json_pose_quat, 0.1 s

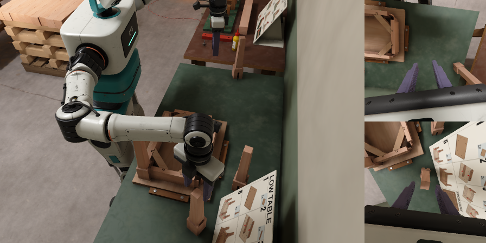R 464 -541 1054, 0 0 -100, 82 -57 0, 59. L 475 127 1093, 0 0 -100, -12 99 0, 41. Base. Camera 495 -935 1765, -11 67 -73, 99 14 -3
{"right": {"position": [0.464, -0.541, 1.054], "rotation": [0.001, -0.886, -0.463, 0.001], "gripper": 0.059}, "left": {"position": [0.475, 0.127, 1.093], "rotation": [0.002, -0.060, 0.998, 0.000], "gripper": 0.041}, "base": [0.000, 0.000, 0.000]}

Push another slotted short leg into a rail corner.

{"right": {"position": [0.464, -0.541, 1.030], "rotation": [-0.002, -0.885, -0.467, 0.002]}}
